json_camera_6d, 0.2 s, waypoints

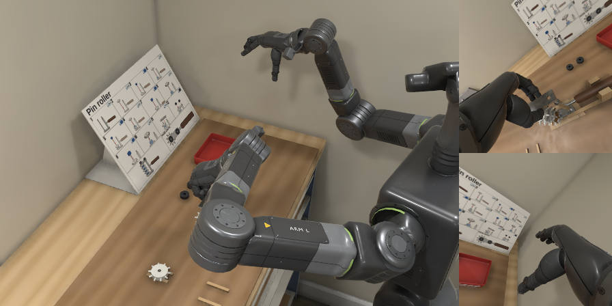R 88 -255 1509, -31 55 78, -72 -67 19, 96, tips 15 -12 123, 21 106 124, 4 106 125, -13 107 122, -28 104 102. L -48 107 1309, -2 77 64, 92 26 -29, 21, tips 15 -29 124, 23 -65 125, 7 -65 124, -10 -42 56, -22 -42 51. Base. Camera 1100, 1 -77 -64
{"right": {"position": [0.088, -0.255, 1.509], "rotation": [-0.621, 0.501, -0.603, -0.720, -0.668, 0.188], "gripper": 0.096, "thumb": [0.015, -0.012, 0.123], "index": [0.021, 0.106, 0.124], "middle": [0.004, 0.106, 0.125], "ring": [-0.013, 0.107, 0.122], "little": [-0.028, 0.104, 0.102]}, "left": {"position": [-0.048, 0.107, 1.309], "rotation": [0.391, -0.586, 0.710, 0.920, 0.261, -0.291], "gripper": 0.021, "thumb": [0.015, -0.029, 0.124], "index": [0.023, -0.065, 0.125], "middle": [0.007, -0.065, 0.124], "ring": [-0.010, -0.042, 0.056], "little": [-0.022, -0.042, 0.051]}, "base": [0.000, 0.000, 0.000]}

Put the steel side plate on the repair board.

{"right": {"position": [0.088, -0.255, 1.509], "rotation": [-0.621, 0.501, -0.602, -0.720, -0.668, 0.188], "gripper": 0.096, "thumb": [0.015, -0.012, 0.123], "index": [0.021, 0.106, 0.124], "middle": [0.004, 0.106, 0.125], "ring": [-0.013, 0.107, 0.122], "little": [-0.028, 0.104, 0.102]}, "left": {"position": [-0.038, 0.170, 1.218], "rotation": [0.381, -0.588, 0.713, 0.924, 0.257, -0.282], "gripper": 0.006, "thumb": [0.017, -0.050, 0.116], "index": [0.022, -0.053, 0.122], "middle": [0.006, -0.055, 0.120], "ring": [-0.010, -0.042, 0.056], "little": [-0.021, -0.041, 0.052]}, "base": [0.000, 0.000, -0.001]}
